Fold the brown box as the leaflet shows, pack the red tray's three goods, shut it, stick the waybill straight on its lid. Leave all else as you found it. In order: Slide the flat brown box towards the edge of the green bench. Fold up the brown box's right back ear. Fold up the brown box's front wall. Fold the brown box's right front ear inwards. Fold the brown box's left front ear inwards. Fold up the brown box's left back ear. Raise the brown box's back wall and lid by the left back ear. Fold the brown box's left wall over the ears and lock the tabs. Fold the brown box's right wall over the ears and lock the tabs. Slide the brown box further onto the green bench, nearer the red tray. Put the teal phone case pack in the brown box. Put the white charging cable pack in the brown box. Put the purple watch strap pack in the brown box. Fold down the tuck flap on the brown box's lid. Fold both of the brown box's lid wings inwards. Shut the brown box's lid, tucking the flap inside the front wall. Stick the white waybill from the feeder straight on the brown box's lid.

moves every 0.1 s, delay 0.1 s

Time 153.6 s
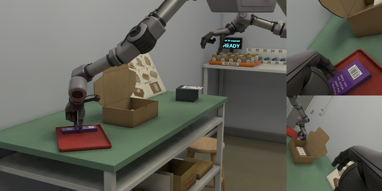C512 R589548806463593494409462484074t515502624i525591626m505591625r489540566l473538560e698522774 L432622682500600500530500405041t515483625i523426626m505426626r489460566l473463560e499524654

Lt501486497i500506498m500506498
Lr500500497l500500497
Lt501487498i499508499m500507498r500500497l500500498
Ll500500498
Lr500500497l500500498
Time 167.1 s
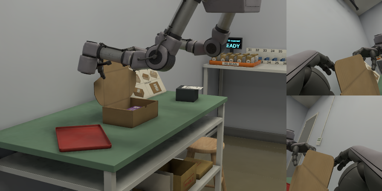C512 R480562771452562438432429482074t515502624i525591626m505591625r489540566l473538560e584538765 L452562720526562574521571433074t515498625i525409626m505409625r489460566l473462559e513538635

R495499499498487506500 L498499505506514502500
R494499499498486506500 L498499505506514502500
R495499499499486506500 L498499505506513502500
R498499498501489507500 L501499503505511504500
R501501497503492507500 L503500500504508507500
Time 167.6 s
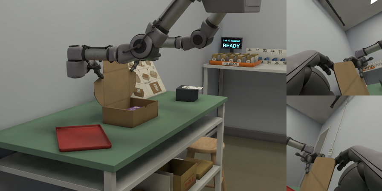C512 R478562770461555426447421470074t515502624i525591626m505591625r489540566l473538560e568527772 L452562723541555573503579439075t515498625i525409626m505409625r489460566l473462559e499528645

R504503496505494507500 L505503498504507508500
R503502497506494507500 L504503499504506508500
R503503497507495507500t499500500 L504503499503505509500
R503503497507497507500t498500500i500499500 L505504499502503510500
R504504496507498507500 L506504499502502510500i500501500
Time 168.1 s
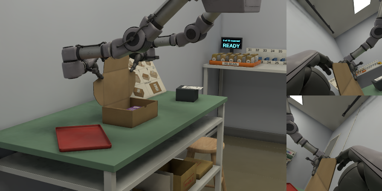C512 R479562769461557427461418458074t517503625i525593625m505591625r489540566l473538560e565524773 L454563722541556572485582444075t517498625i525407625m505409625r489460566l473462559e496525647

R504505496507498507500t497499500i500498500 L506504499502502510500
R503504496508499507500t496498499 L505504500502501510500t497501499i500502500
R503505496509499507500i500497500 L505505500502500511500t496502499
R504506495509500507500t495497499i500497500 L506506499502500511500i500503500
R503506495509500508500i500496500 L506505499502500511500t495503500
